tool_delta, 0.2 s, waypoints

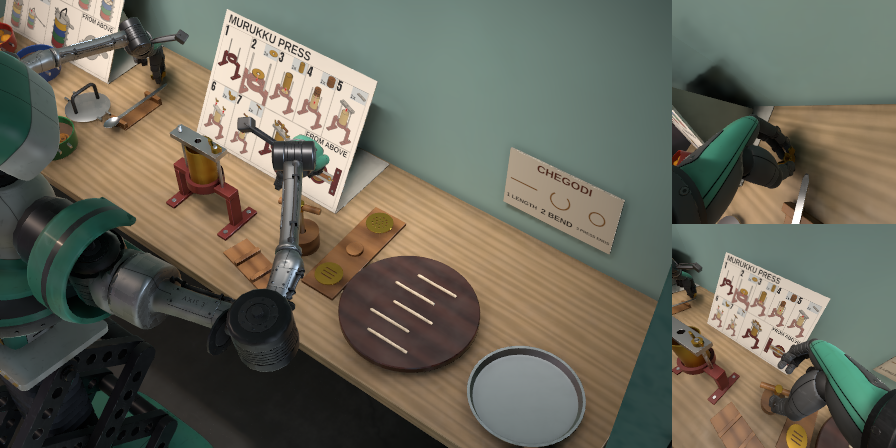R -138 1223 1245, -34 92 18, 47 0 88, 42, tips 15 18 124, 24 75 125, 6 76 125, -10 40 66, -21 40 59. L -493 1422 1808, -1 100 0, 9 0 -100, 9, tips 15 -34 124, 24 -59 125, 7 -57 125, -10 -42 56, -22 -42 51. Base. Camera 1445, -3 74 67, 100 4 0

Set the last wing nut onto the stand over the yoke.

R500500500500500500499t500500500i500500500m500500500r500500500l500500500 L500501487500500500491t499490497i500504499m500506497r500499500l500500500 B500500500
